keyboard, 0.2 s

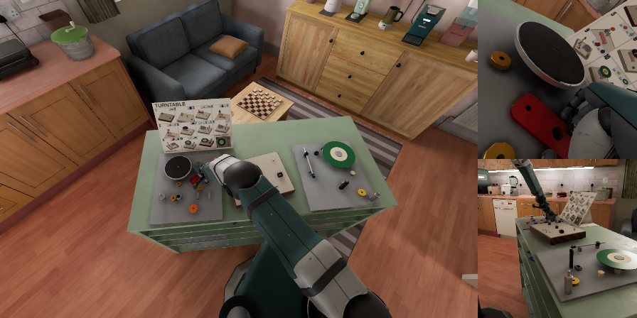R -195 938 479, 1 100 -1, -59 1 81, 30, tips 16 16 107, 16 79 107, 6 44 74. Base. Head 32 58. Camera 943, 0 85 53, 100 0 0

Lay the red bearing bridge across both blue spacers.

> a1
